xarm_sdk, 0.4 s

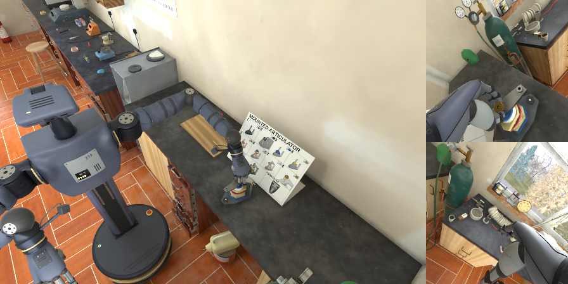R 472 -189 1169, 0 0 -100, 100 0 0, 96, tips 15 -12 123, 21 106 124, 4 106 125, -13 107 122, -28 104 102. L 469 530 981, -1 0 -100, -96 27 1, 16, tips 16 -32 124, 24 -64 125, 6 -63 124, -10 -43 56, -22 -42 51. Base. Camera 925 10 1973, -54 43 -73, 64 77 -1
right.set_servo_cartesian([471.7, -189.5, 1169.4, 180.0, -0.1, 90.0])
right.set_gripper_position(850)
right.move_thumb(14.9, -12.1, 123.1)
right.move_index(21.1, 105.7, 124.2)
right.move_middle(3.9, 106.3, 125.3)
right.move_ring(-12.5, 106.7, 121.6)
right.move_little(-28.1, 104.4, 102.2)
left.set_servo_cartesian([469.1, 530.3, 981.2, 179.6, 0.1, -105.9])
left.set_gripper_position(146)
left.move_thumb(15.9, -31.8, 123.9)
left.move_index(23.9, -63.6, 125.5)
left.move_middle(5.8, -62.9, 124.2)
left.move_ring(-10.1, -43.2, 56.0)
left.move_little(-22.0, -42.2, 50.6)
base.move(0.0, 0.0, 0.0)

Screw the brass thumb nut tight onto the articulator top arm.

right.set_servo_cartesian([472.8, -188.8, 1169.3, 180.0, 0.0, 90.0])
right.move_thumb(14.9, -12.0, 123.1)
left.set_servo_cartesian([470.5, 531.6, 977.3, 179.7, -0.2, -146.7])
left.set_gripper_position(12)
left.move_thumb(15.8, -57.7, 113.9)
left.move_index(21.4, -48.6, 120.4)
left.move_middle(5.8, -52.9, 120.7)
left.move_ring(-10.3, -42.6, 55.8)
left.move_little(-21.4, -41.7, 50.9)
